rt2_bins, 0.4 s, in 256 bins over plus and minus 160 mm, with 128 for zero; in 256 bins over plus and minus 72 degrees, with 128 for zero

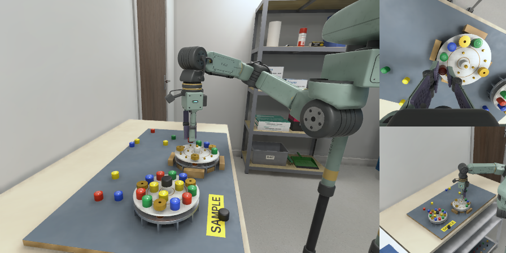R 623 -37 95, 0 0 -100, -37 93 0, 17. Base. Camera 542 596 315, 13 -95 -28, -99 -14 2

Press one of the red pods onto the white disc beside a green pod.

0 128 128 125 128 128 128 254 128 128 128
